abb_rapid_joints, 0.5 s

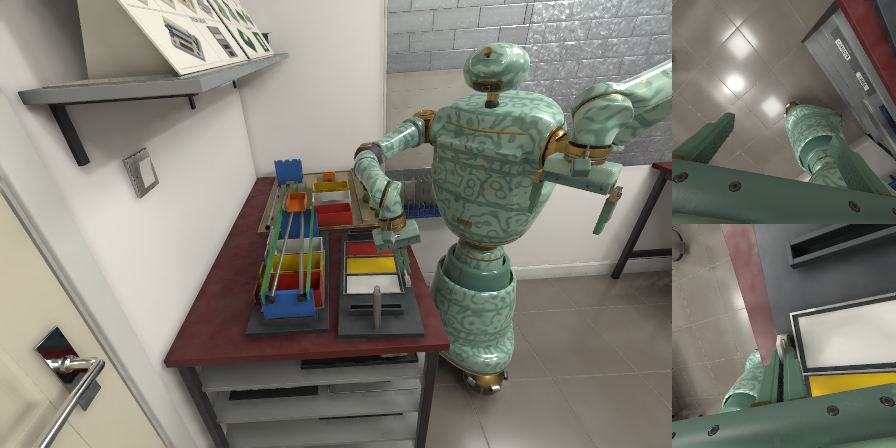R joints 95 2 -85 63 -115 94 -19, 561 73 63, -7 29 -96, 75 -61 -24, 3. L joints 12 139 8 123 160 -83 52, 383 332 249, 1 0 -100, 0 -100 0, 110. Torso joints 238. Base. Camera 1091 497 592, -52 -70 -50, -78 62 -6
T_ROB_R: MoveAbsJ [95.2,1.9,-84.5,62.6,-115.2,94.4,-18.8], vmax, fine, tool0;
T_ROB_R: g_MoveTo 2.7;
T_ROB_L: MoveAbsJ [12.3,138.7,7.9,122.7,160.0,-83.4,52.1], vmax, fine, tool0;
T_ROB_L: g_MoveTo 110.0;
Set_torso [238.1];
Set_base [0.0,0.0,0.0];

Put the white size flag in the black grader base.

T_ROB_R: MoveAbsJ [100.7,-8.3,-94.5,55.1,-120.5,101.2,-17.3], vmax, fine, tool0;
T_ROB_R: g_MoveTo 0.0;
T_ROB_L: MoveAbsJ [12.3,138.8,8.0,122.6,160.0,-83.3,52.2], vmax, fine, tool0;
